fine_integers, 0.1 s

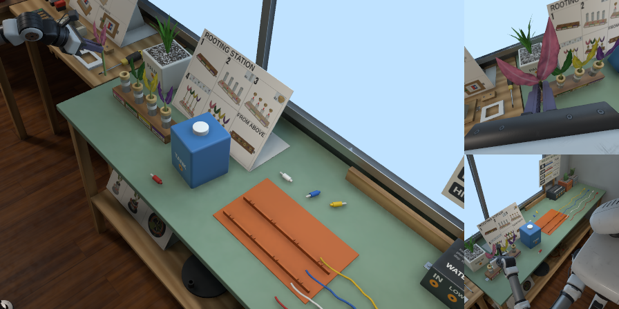R 748 175 254, 81 -13 -58, -16 -99 -1, 7. Base. Camera 155 -1046 1156, 49 48 -72, 74 -67 6
74794,17485,25412,27217,-2295,14076,659,0,0,0

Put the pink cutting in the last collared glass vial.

77235,17558,25313,27220,-2289,14059,47,16,-25,-1
